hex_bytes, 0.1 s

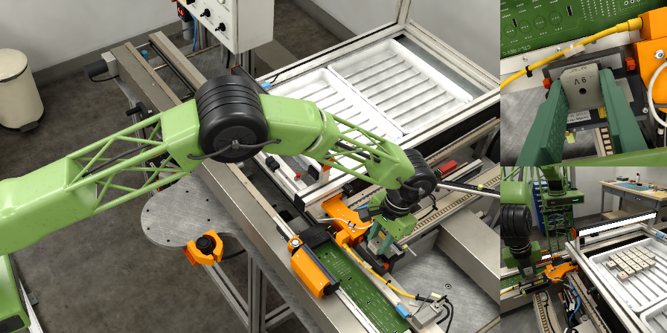R 314 1203 812, -17 98 -12, -55 0 83, 31. Base. Camera 1380, 0 74 67, 100 0 0

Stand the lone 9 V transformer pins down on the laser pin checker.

8017FF8007E67F381784E800800800
